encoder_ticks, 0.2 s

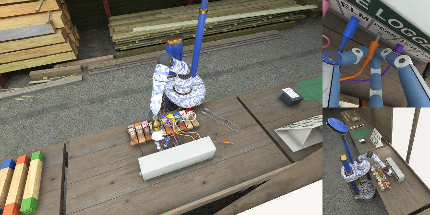R joints 57 40 12 107 50 18 -5, 488 -333 64, 50 -1 -87, 0 -100 2, 5, tips 0 -23 146, 7 0 147, -3 0 146. Torso joints 579. Base. Camera 962 -457 1092, -61 18 -77, 31 95 -3
2695,2508,2185,3271,2613,2255,1988,5,0,-23,146,7,0,147,-3,0,146,579,0,0,2048

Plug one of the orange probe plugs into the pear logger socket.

2673,2516,2174,3252,2609,2258,2007,27,0,2,132,-28,-16,116,28,-16,117,579,0,0,2048
